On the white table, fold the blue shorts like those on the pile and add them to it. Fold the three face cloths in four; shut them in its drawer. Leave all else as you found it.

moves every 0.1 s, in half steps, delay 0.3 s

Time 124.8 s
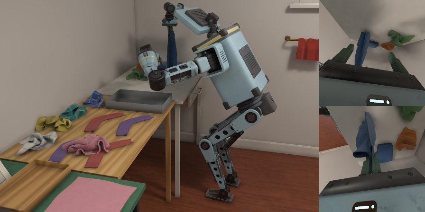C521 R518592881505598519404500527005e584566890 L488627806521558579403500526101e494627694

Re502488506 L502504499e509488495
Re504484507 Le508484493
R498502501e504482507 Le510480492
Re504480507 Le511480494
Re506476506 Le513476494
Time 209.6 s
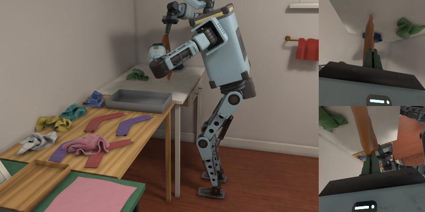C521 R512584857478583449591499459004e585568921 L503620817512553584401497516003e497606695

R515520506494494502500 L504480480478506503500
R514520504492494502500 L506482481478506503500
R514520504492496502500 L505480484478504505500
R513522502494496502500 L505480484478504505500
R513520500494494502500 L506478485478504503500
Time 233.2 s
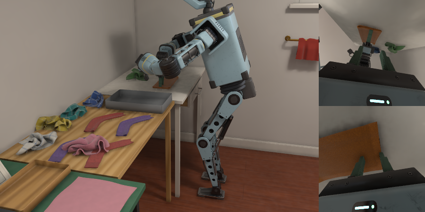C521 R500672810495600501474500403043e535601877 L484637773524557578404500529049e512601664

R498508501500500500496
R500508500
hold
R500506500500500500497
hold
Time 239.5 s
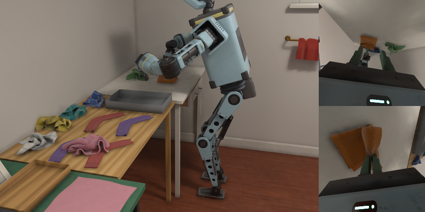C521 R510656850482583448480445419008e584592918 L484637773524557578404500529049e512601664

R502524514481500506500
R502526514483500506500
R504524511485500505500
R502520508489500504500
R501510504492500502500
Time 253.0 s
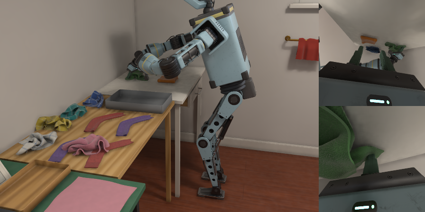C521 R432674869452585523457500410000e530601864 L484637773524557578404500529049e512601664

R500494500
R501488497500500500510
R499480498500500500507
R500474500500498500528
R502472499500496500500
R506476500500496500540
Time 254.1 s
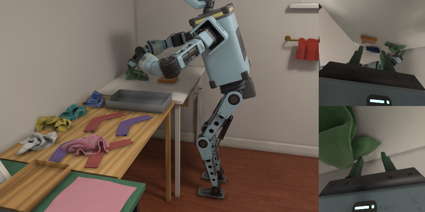C521 R433664868450584522460500408053e533598874 L484637773524557578404500529049e512601664

hold
R500500500500502500497
R501500497500508500497
R503500497500514500500
R504502494500520500500
R504504494502524499497
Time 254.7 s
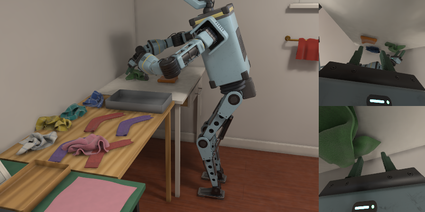C521 R433664869451584523459500409050e533598874 L484637773524557578404500529049e512601664

R505504496502526499500
R504504499501526497500
R504506499501526497500
R502508499502524499500
R501516502502516499500
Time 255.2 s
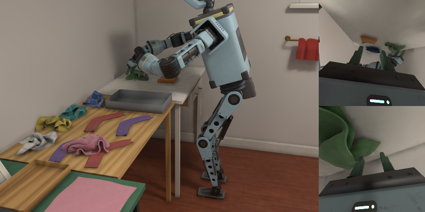C521 R435664868457584533441501419047e530598867 L484637773524557578404500529049e512601664

R500524500500506500497
R498528501
R498530501
R498520501
hold
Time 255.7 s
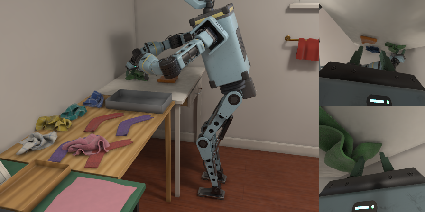C521 R435669868463584540429502429044e528600858 L484637773524557578404500529049e512601664

hold
hold
R500502500502500499500
R500504500503504497500
R500504500507506496500
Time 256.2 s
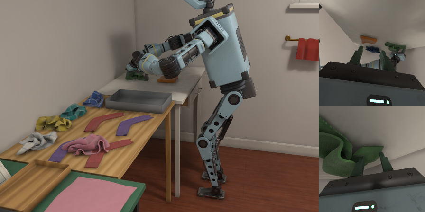C521 R434672868463584539430502429044e527601855 L484637773524557578404500529049e512601664

R500504500505504496500
R502504499
R503506501
R503506501
hold
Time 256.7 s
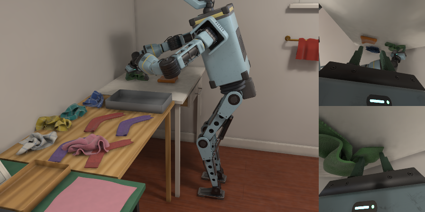C521 R435673868466583544428507431044e525599843 L484637773524557578404500529049e512601664

hold
hold
hold
R504506501
R512506498501498502500
R518506498502496506500
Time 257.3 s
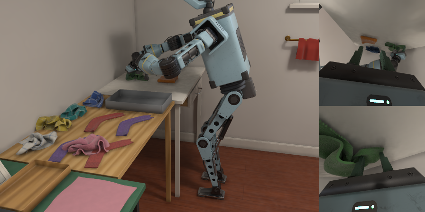C521 R435673868466583544428507431043e525599842 L484637773524557578404500529049e512601664

R525506500502494506500
R523506499501496504500
R516506497501498502500
R510508497500498500500
hold
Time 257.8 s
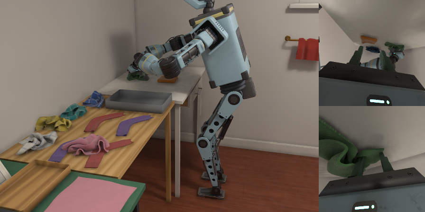C521 R439673867462581544430505429044e530603862 L484637773524557578404500529049e512601664

hold
hold
R503508501499500498495
hold
hold
hold
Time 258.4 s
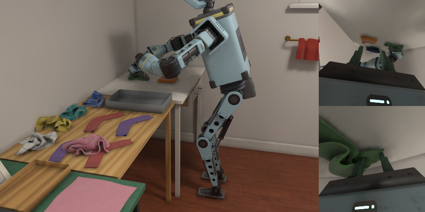C521 R440674867460581544431505428044e531604864 L484637773524557578404500529049e512601664

R504508501501500497494
hold
hold
hold
R502510499499500498494
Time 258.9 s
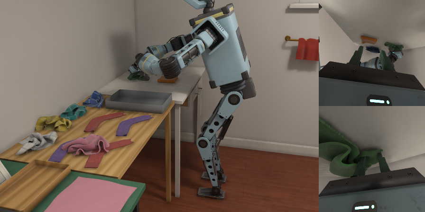C521 R440674867460581544431505428033e531604864 L484637773524557578404500529049e512601664

hold
R503508501
hold
R503508501499500498494
hold
hold
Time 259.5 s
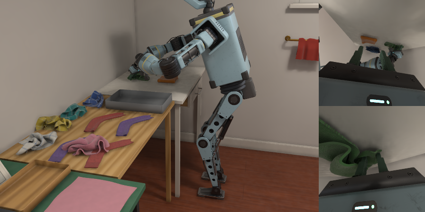C521 R440674867460581544431505428027e531604864 L484637773524557578404500529049e512601664

hold
R503508501499500498494
hold
hold
hold
R503510501500500500494
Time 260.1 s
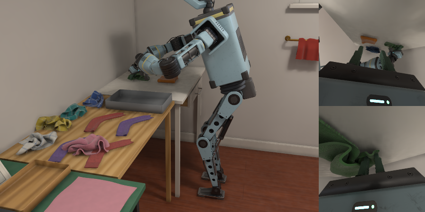C521 R440674867460581544431505428017e531604864 L484637773524557578404500529049e512601664

hold
R503508501
hold
R503510501499500498496
hold
R503508501
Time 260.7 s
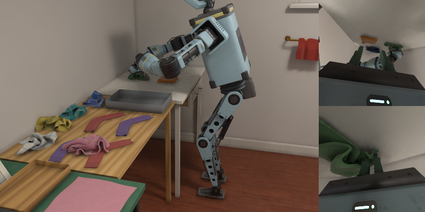C521 R440674867460580544431505428012e531604864 L484637773524557578404500529049e512601664

hold
hold
hold
hold
R503510501
hold
hold
hold
hold
hold
R503508501
hold
hold
hold
hold
R503510501
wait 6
R503508501
hold
hold
hold
R503510501
hold
hold
hold
hold
hold
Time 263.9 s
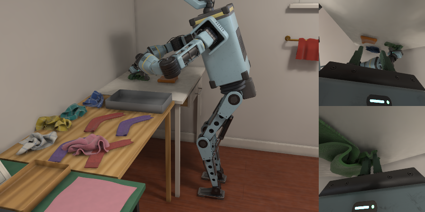C521 R440674867460580544431505428009e531604864 L484637773524557578404500529049e512601664

hold
R503508501
hold
hold
R503510501
hold
hold
hold
R503508501
hold
hold
R503510501
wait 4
R503508501
hold
hold
R503510501
hold
hold
hold
R505490503497500497500
R510472505495496497500
R509458508496494499500 L500498500502498499500
R510452505496494499500
R511450503494494500500 L500500500
R512448505494494500500 L500498500503500501500
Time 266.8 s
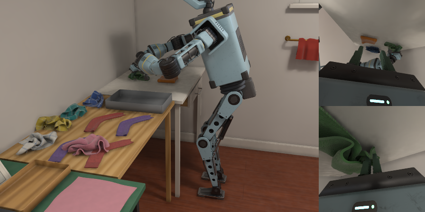C521 R441668868460582541433504426008e533602871 L484637773524557579404500529049e513601664

R513446506496492499500
R515442508497490499500e511470541 L501498502504500499500
R517440507497490497500e513466540 L501498502506500498500
R517436507499488496500e514468537 L501498502506498498500
R518434509499486498500e516468537 L500498500506498498500
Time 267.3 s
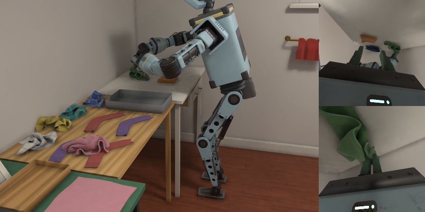C521 R445653869457583534438501422007e537596883 L484636773523555580404500528049e513601664

R520432510497486499500 L501496502508498498500
R520430510497486497500 L501496502508498498500
R521430508499486496500 L501496502506498498500
R521426508499486496500 L501496502506500498500
R523428505499486496500 L501496502508500498500
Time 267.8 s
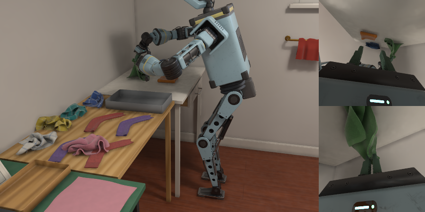C521 R450634872455585527448500414007e542587893 L484635773523549584404500527049e515602663

R522430503499486496500e516464524 L501496502508498498500
R523432501499486498500e516464522 L501496502508498498500
R524436496497484497500e516470518 L503494503508498498500
R523438494497482497500e513472515 L501494504508498499500
R522440489499478496500e513472513 L501494504508498498500
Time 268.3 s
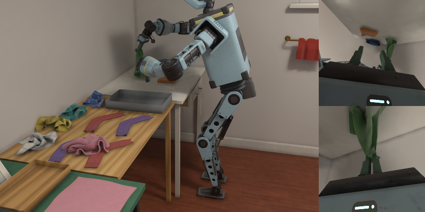C521 R456615873454586520461501408007e547578900 L484634774523543587403500526049e516604662

R525444486501474496500 L501496504508498498500
R525440481501474496500 L501490504510498499500
R527444481500474494500 L501492504510498497500
R528444476498472494500 L502492506510498497500
R528448476498472494500 L502492506510498499500
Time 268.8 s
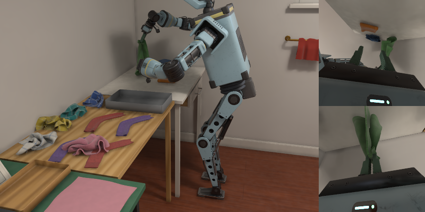C521 R463598870454588510481501402007e550571904 L485632775522536591403500524049e518605662

R528452476501472496500 L502492506510498499500
R529454474501474496500 L502492506508498498500
R531462473498474494500 L502494508508496498500
R529468474498474494500 L502492508510496499500
R528476476501474496500 L502494508510498497500
